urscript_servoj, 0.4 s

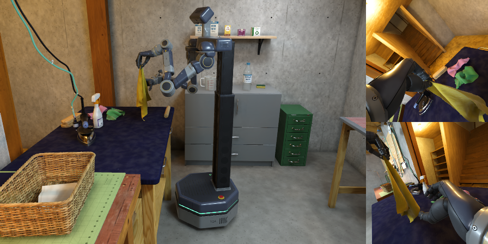R joints 89 23 -75 94 102 -67 -22, 462 -167 1057, 5 90 -43, 91 14 40, 46, tips 15 16 124, 21 77 126, 4 77 125, -13 77 122, -28 79 110. L joints 5 60 -37 117 14 -106 23, 498 35 1248, 43 -1 -90, -85 34 -40, 0, tips 15 -40 126, 21 -51 126, 4 -50 126, -13 -47 122, -27 -49 109. Torso joints 679. Base. Camera 493 2037 1511, -14 -94 -32, -99 14 0
servoj([1.5461, 0.4081, -1.3011, 1.6410, 1.7746, -1.1614, -0.3885]) # right
rq_move(133) # right
set_thumb([0.015, 0.016, 0.124]) # right
set_index([0.021, 0.077, 0.126]) # right
set_middle([0.004, 0.077, 0.125]) # right
set_ring([-0.013, 0.077, 0.122]) # right
set_little([-0.028, 0.079, 0.110]) # right
servoj([0.0956, 1.0460, -0.6409, 2.0420, 0.2399, -1.8529, 0.4070]) # left
rq_move(255) # left
set_thumb([0.015, -0.040, 0.126]) # left
set_index([0.021, -0.051, 0.126]) # left
set_middle([0.004, -0.050, 0.126]) # left
set_ring([-0.013, -0.047, 0.122]) # left
set_little([-0.027, -0.049, 0.109]) # left
set_torso([0.679])
set_base([0.000, 0.000, 0.0000])

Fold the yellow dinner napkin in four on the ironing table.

servoj([1.5773, 0.3999, -1.3999, 1.6878, 1.6390, -1.0852, -0.0266]) # right
servoj([0.0963, 1.0441, -0.6420, 2.0424, 0.2389, -1.8514, 0.4071]) # left
set_thumb([0.017, -0.059, 0.119]) # left
set_index([0.020, -0.039, 0.122]) # left
set_middle([0.005, -0.046, 0.124]) # left
set_base([0.000, 0.000, -0.0001])
